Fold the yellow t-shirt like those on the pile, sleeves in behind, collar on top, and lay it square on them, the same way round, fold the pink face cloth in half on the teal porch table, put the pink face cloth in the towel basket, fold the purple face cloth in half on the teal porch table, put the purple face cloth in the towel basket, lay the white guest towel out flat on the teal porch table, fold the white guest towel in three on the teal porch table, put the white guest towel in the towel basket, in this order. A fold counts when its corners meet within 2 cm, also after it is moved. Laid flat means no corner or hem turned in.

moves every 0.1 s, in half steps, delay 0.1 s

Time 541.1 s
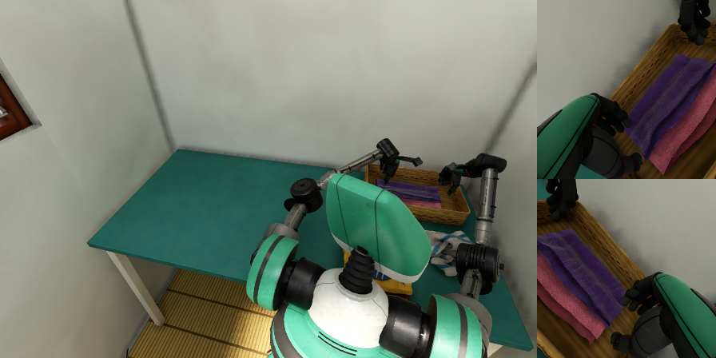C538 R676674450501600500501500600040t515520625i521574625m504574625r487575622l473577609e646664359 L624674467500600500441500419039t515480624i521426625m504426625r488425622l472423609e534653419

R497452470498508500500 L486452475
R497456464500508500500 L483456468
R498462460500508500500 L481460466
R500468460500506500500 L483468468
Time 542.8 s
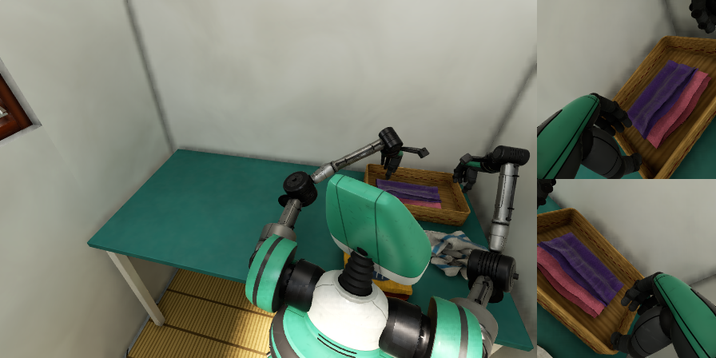C538 R673661433500600499510501599040t515519625i521574625m504574625r487575622l473577609e649665348 L616661452499600499441499419039t515480624i521426625m504426625r488425622l472423609e525647416

B447500500
B442500500
B441500499
B446500499
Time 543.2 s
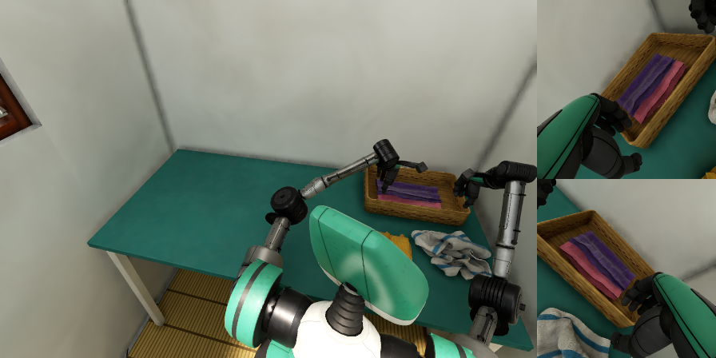C538 R661660410501600500510500599040t515519625i521574625m504574625r487575622l473577609e637665327 L604659429500600500441500419039t515480624i521426625m504426625r488425622l472423609e514647395

B454500500
B466500500
B481500500
R503504506
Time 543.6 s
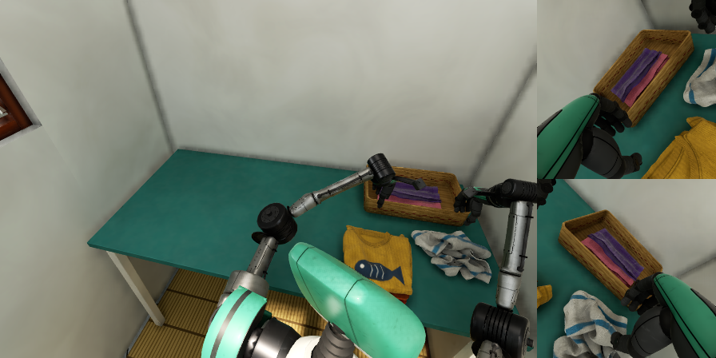C538 R654659395501600501510499599040t515519625i521574625m504574625r487575622l473577609e630665313 L597659414500600500441500419039t515480624i521426625m504426625r488425622l472423609e506647381

hold
L503504506
hold
hold
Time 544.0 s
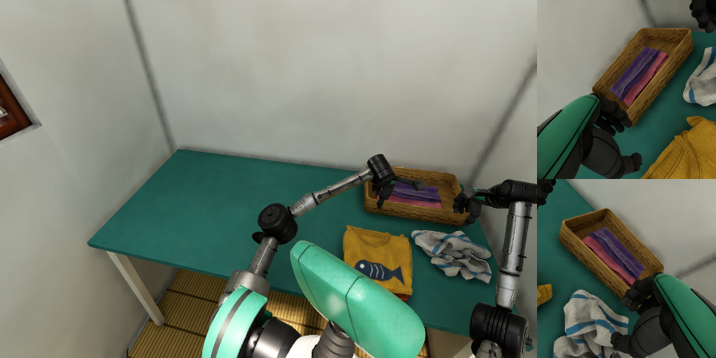C538 R655660397500600500510500599040t515519625i521574625m504574625r487575622l473577609e630665314 L598660416500600500441499419039t515480624i521426625m504426625r488425622l472423609e507647381

hold
hold
hold
hold
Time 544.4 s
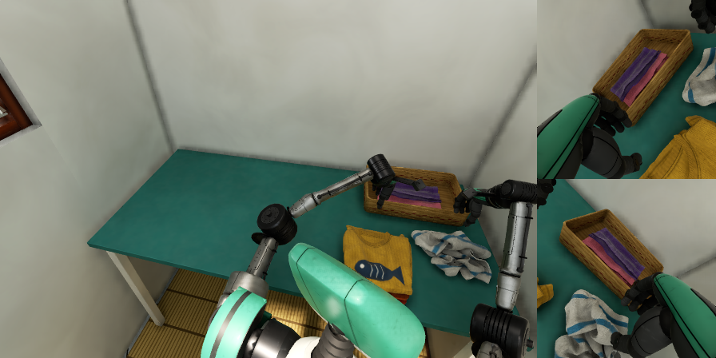C538 R654660397500600500510500599040t515519625i521574625m504574625r487575622l473577609e630665313 L597660416500600500441500419039t515480624i521426625m504426625r488425622l472423609e507647381

hold
B501500500
B506500500
B514500500
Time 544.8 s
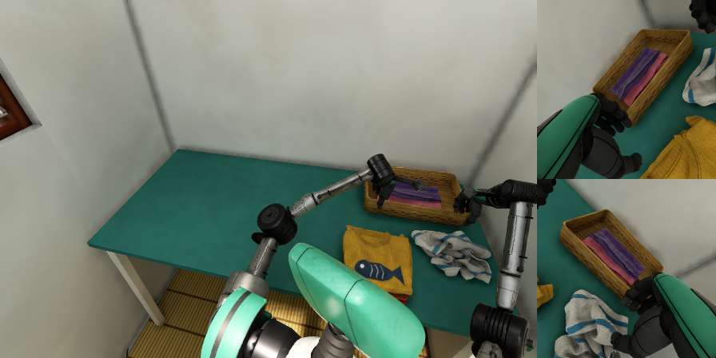C538 R654659397501600500510500599040t515519625i521574625m504574625r487575622l473577609e631665314 L598659416500600500441500419039t515480624i521426625m504426625r488425622l472423609e507647382

B521500500
B525500500
B526500500
B525500501
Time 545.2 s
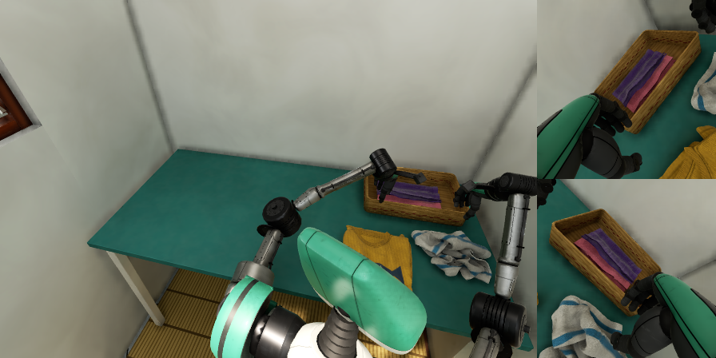C538 R660660408500600500510500599040t515519625i521574625m504574625r487575622l473577609e635665323 L603660427500600500441500419039t515480624i521426625m504426625r488425622l472423609e512647391

B521500501
B515500500
B508500500
hold
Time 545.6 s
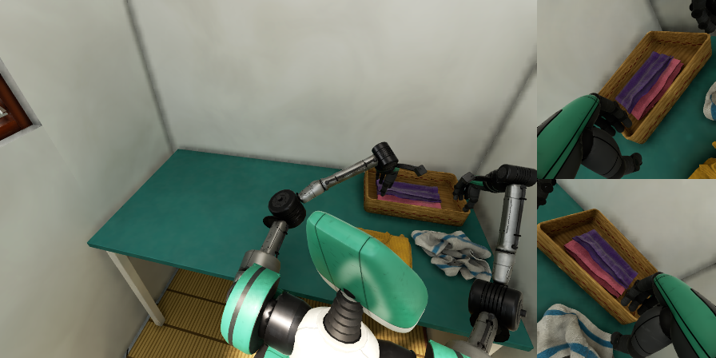C538 R663660413500600500510500599040t515519625i521574625m504574625r487575622l473577609e639665329 L606660432500600500441499419039t515480624i521426625m504426625r488425622l472423609e515647397

hold
hold
hold
hold
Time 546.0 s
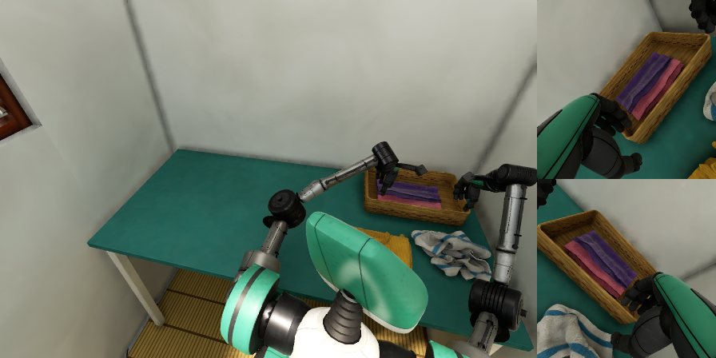C538 R662660413501600500510500599040t515519625i521574625m504574625r487575622l473577609e638665329 L605660431500600500441500419039t515480624i521426625m504426625r488425622l472423609e515647397

hold
hold
hold
R504502498500504500500
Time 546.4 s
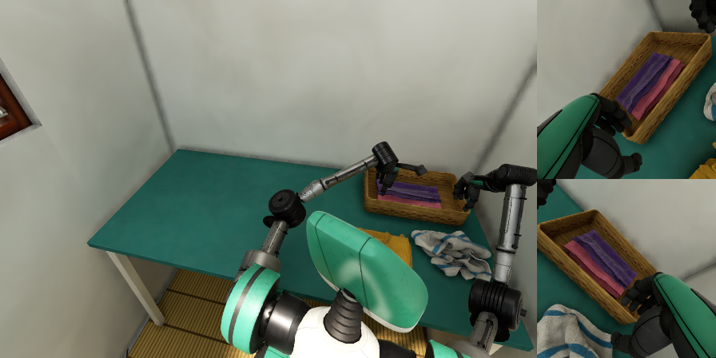C538 R662660413501600500510500599040t515519625i521574625m504574625r487575622l473577609e639665329 L605660431500600500441500419039t515480624i521426625m504426625r488425622l472423609e515647397

R508506499500510500500
R512508497500518500500
R516510497500524500500
R520514498500528500500
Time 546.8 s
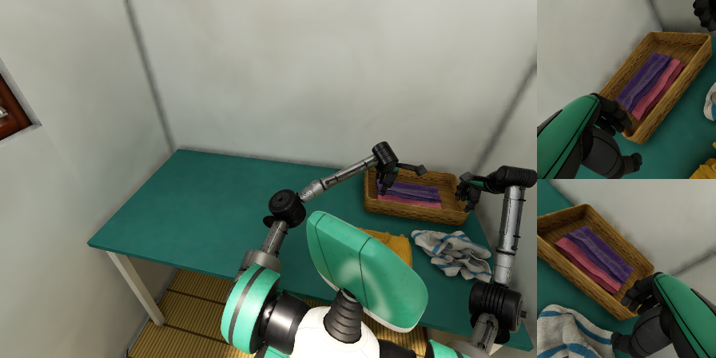C538 R666662412500600500525500597040t515519625i521574625m504574625r487575622l473577609e639667328 L605660431500600500441500419039t515480624i521426625m504426625r488425622l472423609e515647397

R522516496500532500500
R524520496500534500500
R524520496500534500500
R520520498500534500500
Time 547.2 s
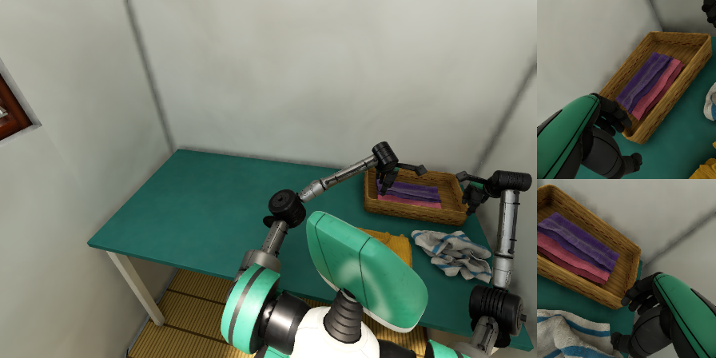C538 R671666412500600500548500588040t515519625i521574625m504574625r487575622l473577609e640670327 L605660431500600500441500419039t515480624i521426625m504426625r488425622l472423609e515647397

R518520498500534500500
R518522500500534500500
R516522499500534498500
R516522499500534498500
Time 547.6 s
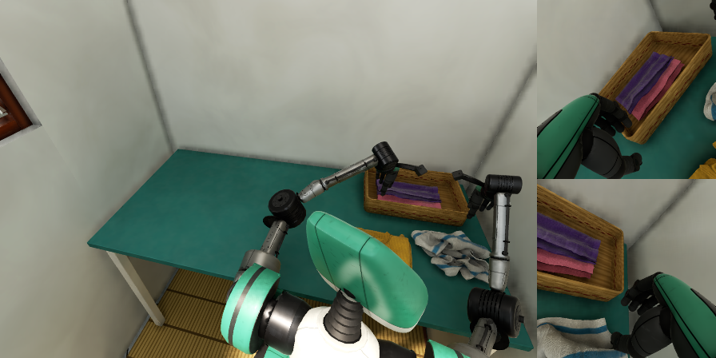C538 R674671412500600500566500575040t515519625i521574625m504574625r487575622l473577609e639672327 L605660431500600500441500419039t515480624i521426625m504426625r488425622l472423609e515647397

R514524499500534500500
R514528501500534500500
R514530501500534500500
R514528501500534500500
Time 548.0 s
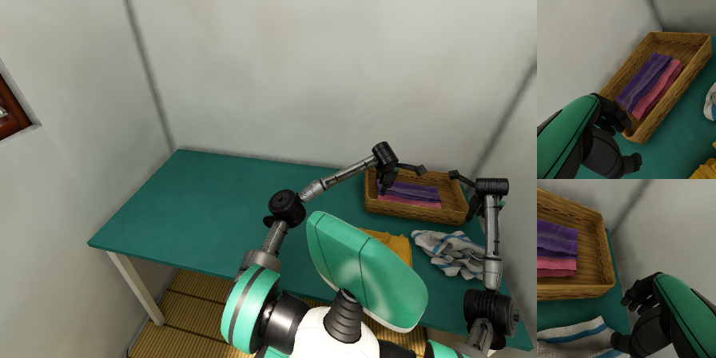C538 R678677412500600500585500553040t515519625i521574625m504574625r487575622l473577609e638674329 L605660431500600500441500419039t515480624i521426625m504426625r488425622l472423609e515647397

R512530501500534500500
R510530501500534500500
R510532501500532500500
R508528501500530498500
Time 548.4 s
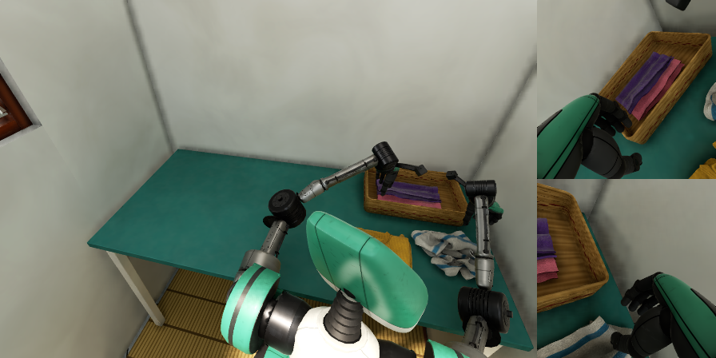C538 R680683412499600500594500533040t515519625i521574625m504574625r487575622l473577609e635674331 L605660431500600500441500419039t515480624i521426625m504426625r488425622l472423609e515647397

R506524501500526498500
R504518502500518500500
R502512502500512500500
R500506500500508500500
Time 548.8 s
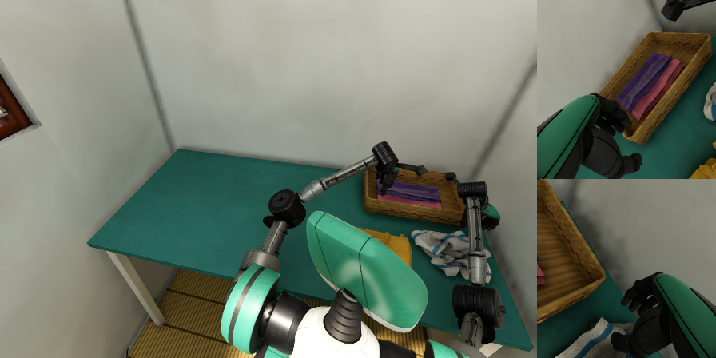C538 R681688413500600500598500518040t515519625i521574625m504574625r487575622l473577609e633674333 L605660431500600500441500419039t515480624i521426625m504426625r488425622l472423609e515647397

hold
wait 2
R500500500t500497500i500503500m500503500r500503500l500503500
R498504500
R498506498
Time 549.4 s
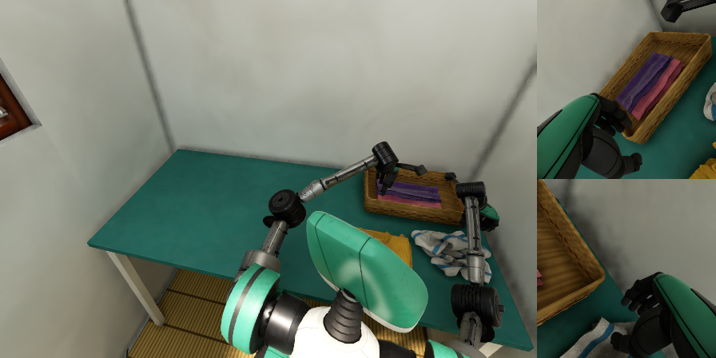C538 R681689413500600500599500517043t515518625i521576625m504576625r487576622l473578609e633675333 L605660431500600500441500419039t515480624i521426625m504426625r488425622l472423609e515647397

R498508498
R496510498
R496512498498502500500
R498510498
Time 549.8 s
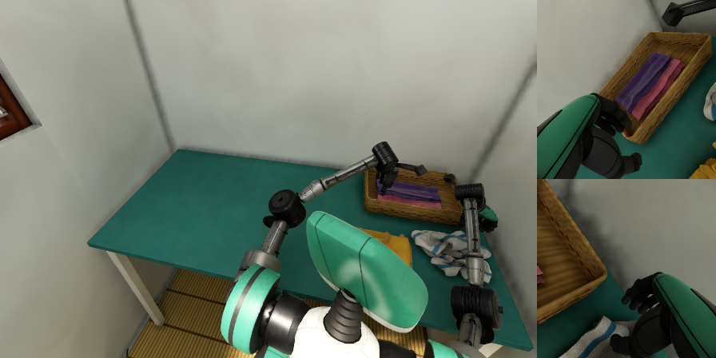C538 R680691412500600500599500517046t515517625i521577625m504577625r487577622l473579609e633676333 L605660431500600500441500419039t515480624i521426625m504426625r488425622l472423609e515647397

R496510500
R496510500
R496510498
R498510498500502500500
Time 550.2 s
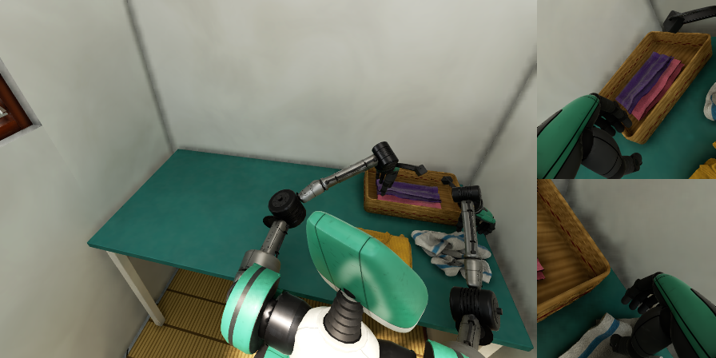C538 R680693412500600500599500516046t515517625i521577625m504577625r487577622l473579609e633678332 L605660431500600500441500419039t515480624i521426625m504426625r488425622l472423609e515647397

R498510498
R498510500
R498510500
R498510500500502500500
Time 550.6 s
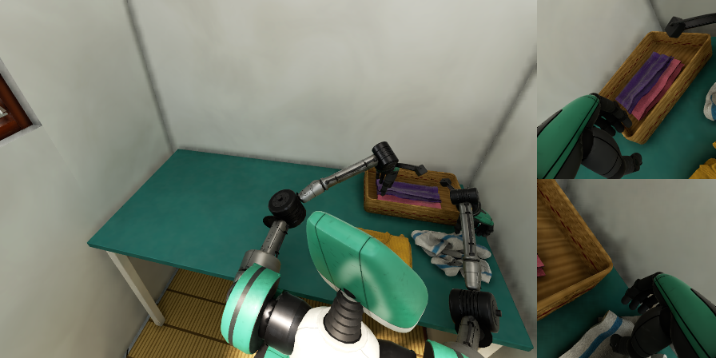C538 R679696412500600499599500515046t515517625i521577625m504577625r487577622l473579609e633679332 L605660431500600500441500419039t515480624i521426625m504426625r488425622l472423609e515647397

R498512498
R498512498
R500510500
R500508500
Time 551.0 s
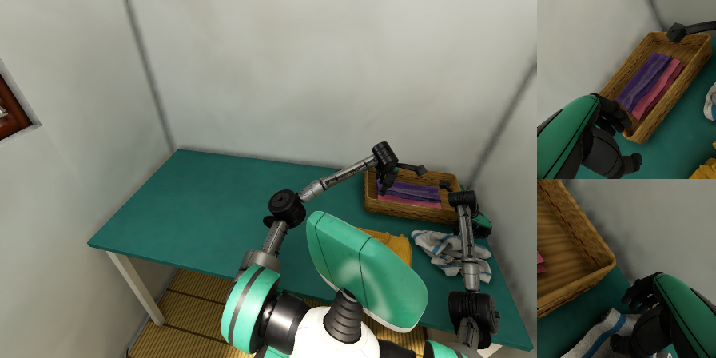C538 R679698412500600499599500515046t515517625i521577625m504577625r487577622l473579609e633681331 L605660431500600500441500419039t515480624i521426625m504426625r488425622l472423609e515647397

R498510500
R500510500
R500512500
R500512498
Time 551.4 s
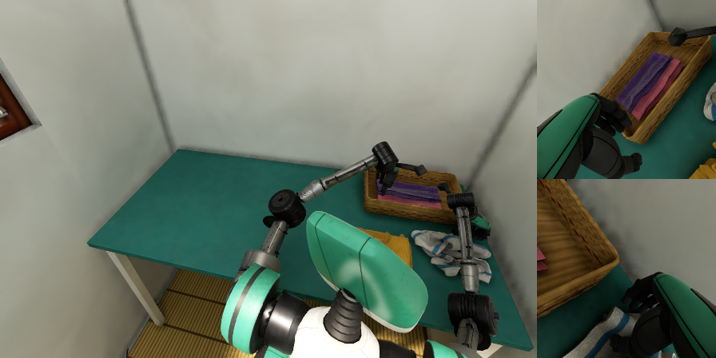C538 R679701412500600499599500514046t515517625i521577625m504577625r487577622l473579609e633682331 L605660431500600500441500419039t515480624i521426625m504426625r488425622l472423609e515647397

R500510498
R500506500
R500504500
hold
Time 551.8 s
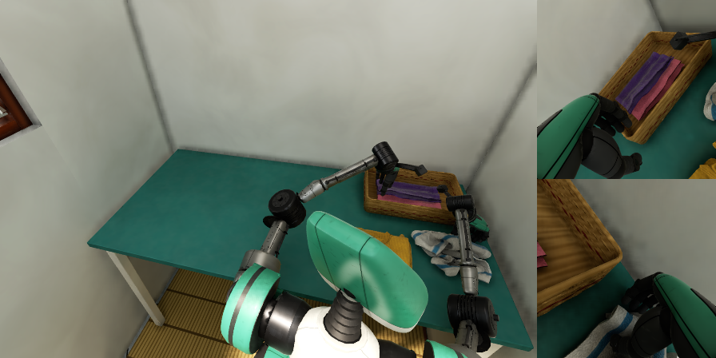C538 R679703412500600499599500515046t515517625i521577625m504577625r487577622l473579609e633683331 L605660431500600500441500419039t515480624i521426625m504426625r488425622l472423609e515647397

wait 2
Rt500503500i500499500r500498500l500498500
Rt501508499i500497500m500498500
Rt500504500i500496500m500495500r500496500l500496500
Rt500507499i500496500m500498500
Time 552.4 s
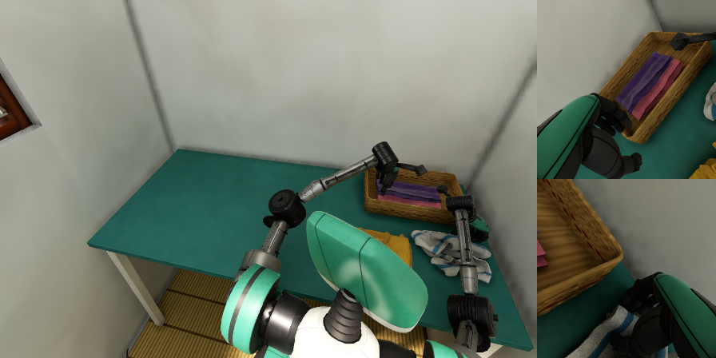C538 R679703412500600499599500515040t515521624i521576625m504576625r487576622l472578609e633683331 L605660431500600500441500419039t515480624i521426625m504426625r488425622l472423609e515647397

Rt500499500i500499500m500499500l500499500
Rt500504500i500497500m500498500l500499500
Rt501510498i500493499m500495499r500497500l500497500
Rt500500501i500497500m500496500
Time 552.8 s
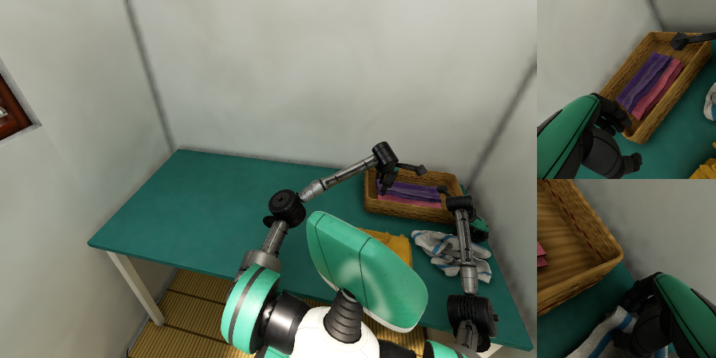C538 R679703412500600499599500515029t515527624i521570625m504572625r487573622l472575609e633683331 L605660431500600500441500419039t515480624i521426625m504426625r488425622l472423609e515647397

Rt500505499i500496499r500495500l500494500
Rt499495501i500502500r500499500l500499500
Rt500498500i500501500r500497500l500497500
R498498500t500503499i500499500m500499499r500496500l500496500
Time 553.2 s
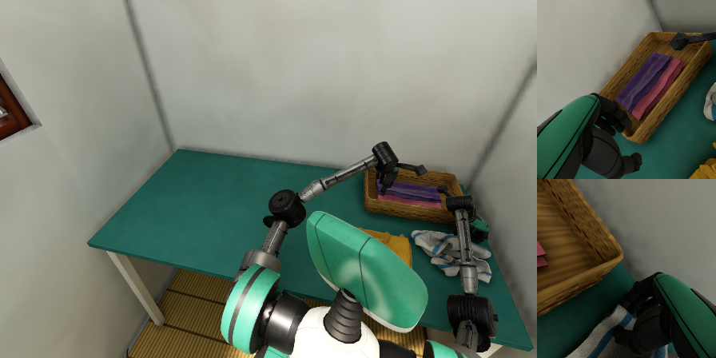C538 R679703412500600499599500515028t515526624i521569625m504570625r487569622l472571609e633683331 L605660431500600500441500419039t515480624i521426625m504426625r488425622l472423609e515647397

Rt500500501i500500501m500498500r500499500l500499500
Rt500502500i500499500m500499500r500498500l500498500
Rt501510498i500495499m500497500r500498500l500498500
Rt500499500i500499500m500499500r500501500l500501500
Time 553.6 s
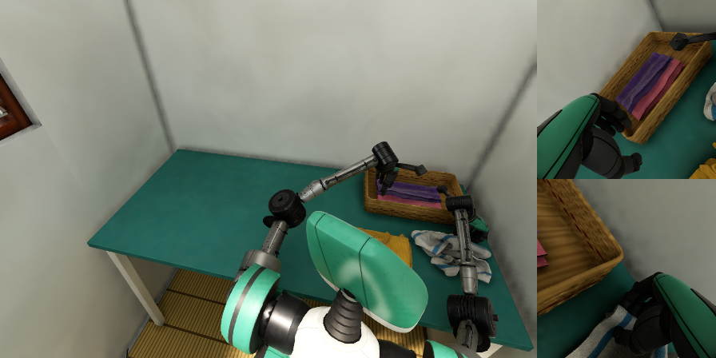C538 R679703412500600499599500515022t515530624i521567625m504568625r487566622l472567609e633683331 L605660431500600500441500419039t515480624i521426625m504426625r488425622l472423609e515647397

Rt500497500r500499500l500499500
Rt500504499i500498500m500498500r500497500l500497500
Rt501518495i500491498m500496499
Rt502525491i499487496m500494498
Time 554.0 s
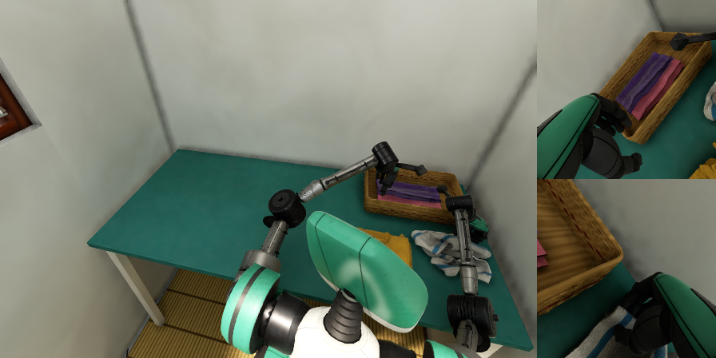C538 R679703412500600499599500515013t516536622i521563625m504565625r487563622l472565609e633683331 L605660431500600500441500419039t515480624i521426625m504426625r488425622l472423609e515647397

Rt502516494i499491497m500495498r500498500l500498500
Rt501505499i500496499m500497500r500498500l500498500
Rt501508497i500494498m500497499r500498500
Rr500498500l500498500
R500498498t502514494i499490497m500495499r500498500
Rt502515494i499489497
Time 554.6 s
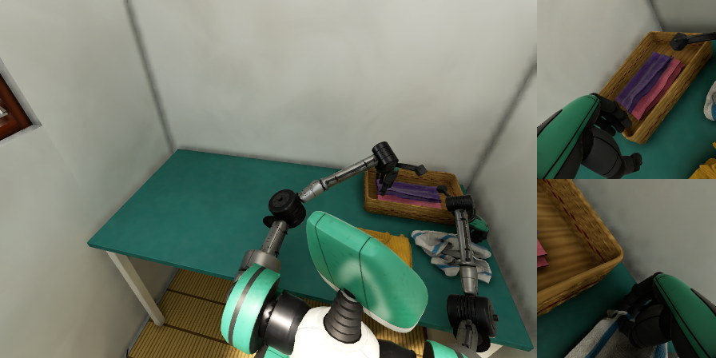C538 R679703412500600499599500515002t516544620i520561624m504560624r488559622l472561609e633683331 L605660431500600500441500419039t515480624i521426625m504426625r488425622l472423609e515647397

R500498500l500499500
R500498500t502516493i500487496m500495498r500498500l500498500
Rt502517492l500497500
Ri500486495m501494498r500498500
R500498500r500498500
hold
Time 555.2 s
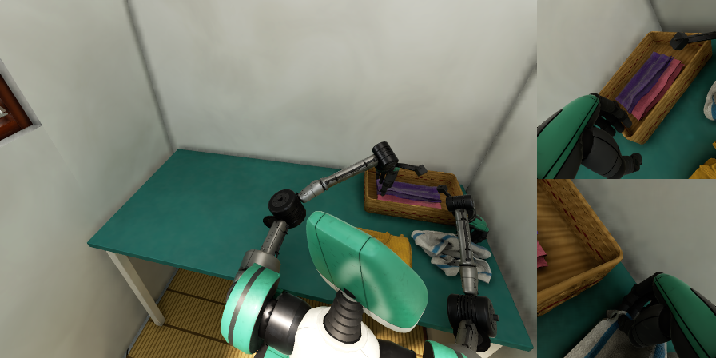C538 R679703412500600499599500514000t516544621i521561625m505559624r488556622l472558609e633683331 L605660431500600500441500419039t515480624i521426625m504426625r488425622l472423609e515647397

Rm500495498
Rt502518492
hold
R498496498
Ri499485495m500494498r500499500l500499500
R500498500
hold
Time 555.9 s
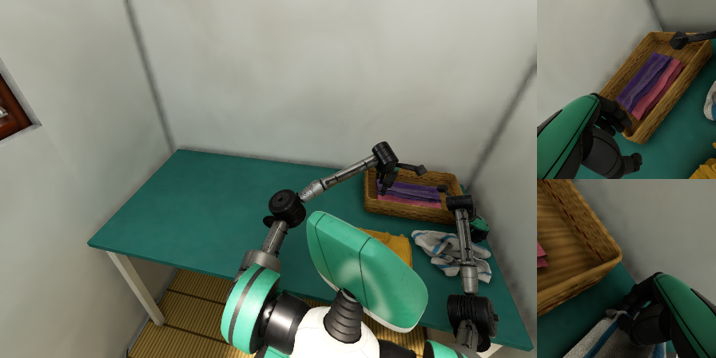C538 R679702412500600499599500514000t516545621i521561625m504558625r488555622l472557609e633683331 L605660431500600500441500419039t515480624i521426625m504426625r488425622l472423609e515647397

Rt502519491i499484494m500494497r500499500l501499500
hold
R500496498
R500488498
R500478498 L496496500
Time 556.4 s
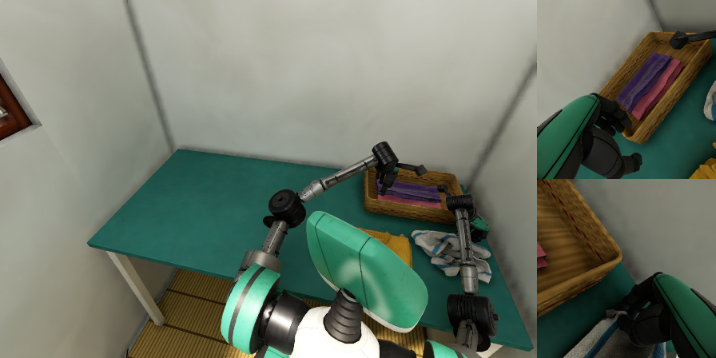C538 R679701412500600499599500514000t516545622i521561625m504558624r488554622l473557609e633683331 L605660431500600500441500419039t515480624i521426625m504426625r488425622l472423609e515647397

R498468500m501494498 L492494497
R496458498 L488494497
R496450498e506472505 L484492497
R496446498m500493497e506468505 L480490496
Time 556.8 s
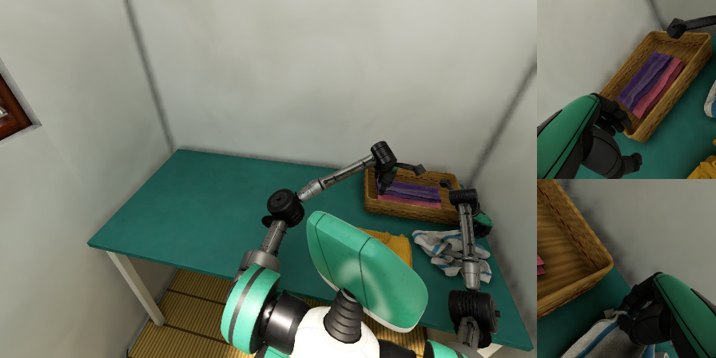C538 R679693412500600500599500515000t516545622i521561625m504558625r488554622l473556609e633678332 L603659431500600500441500419039t515480624i521426625m504426625r488425622l472423609e513647398

R496444496 L478490496
R492444495502494496500 L474490496504500496500
R489446493505484488500 L466490495509500493500
R485448491505476484500 L459488492513500491500
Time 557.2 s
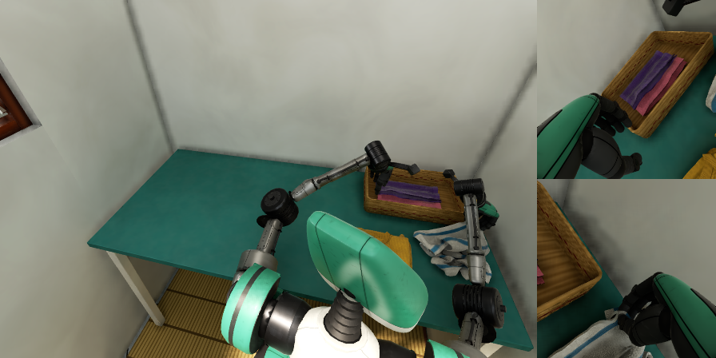C538 R678681411504600502598496520000t516545622i521561625m504558625r488554622l473556609e635675332 L598657430503600503441504419039t515480624i521426625m504426625r488425622l472423609e506648400

R481448490505476484500 L455488492513500491500
R479450490505478484500l500499500 L451488491513500491500
R477450490505478486500 L451490491511500491500
R479448492503478486500 L450488493511500491500
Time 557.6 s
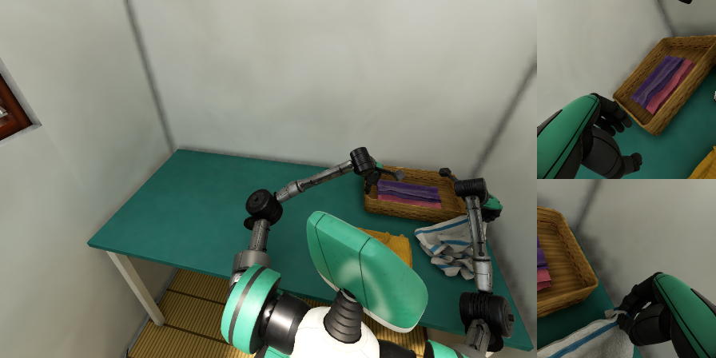C538 R674670409515599507592484536000t516545622i521561625m504558625r488554622l473556609e638677328 L588654429510599513442516420039t515480624i521426625m504426625r488425622l472423609e493652403

R481448492503478486500 L454488496511500491500
R481448492505480486500 L458490498511502491500e448506501
R480448494509482487500 L464492499513502491500e448506499
R480448494511482485500 L468490499513504491500
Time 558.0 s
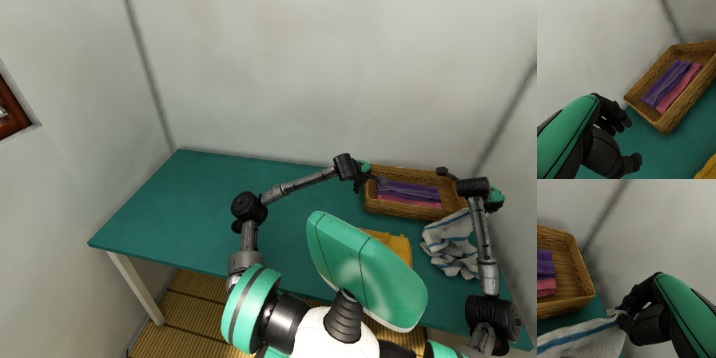C538 R670659408523596515583472548000t516545621i521561625m504558625r488554622l473556609e640676326 L579652429517596522443528423039t515480624i521426625m504426625r488425622l472423609e482654403

R482448494514482483500 L470490499513506491500
R482448496514482483500 L470492501513506489500
R482448496514482483500e511494485 L472492501511506489500
R482448496514484483500e511492485 L474492502511506489500
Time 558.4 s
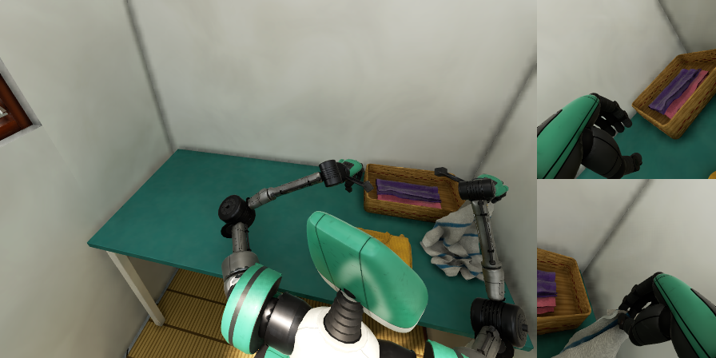C538 R666647408533590528572457555000t516545621i521562625m504558625r488554622l473556609e643676323 L573650429525592530442539428039t515480624i521426625m504426625r488425622l472423609e472657402

R484448497513484485500 L476492500513506489500
R484450499511484485500 L476494500513504491500
R484448501511484485500r500499500 L478492502511504491500
R486450499511486487500 L480492502511506491500
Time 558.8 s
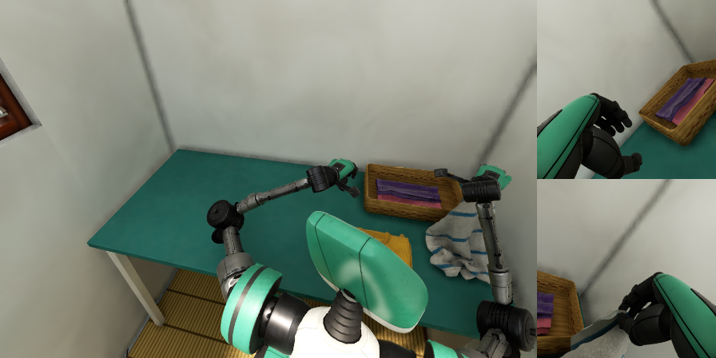C538 R663636408539583540559445558000t517546621i521562626m504558625r488554622l473556609e644675321 L568649429533587537443550435039t515480624i521426625m504426625r488425622l472423609e463660400

R488456497511488489500 L482494502509506491500
R490466499509490491500 L486496501507504493500
R492474499507492493500 L492496501506502497500
R496482500505496494500 L496498502504500498500
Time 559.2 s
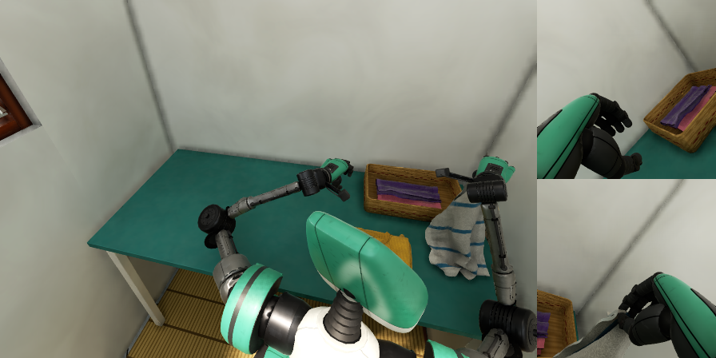C538 R661628408541577548551437559000t517546621i521562626m504558625r488553622l473556609e645674320 L566647430539582541444557440039t515480624i521426625m504426625r488425622l472423609e457661397

hold
hold
hold
R498498498 L500496498
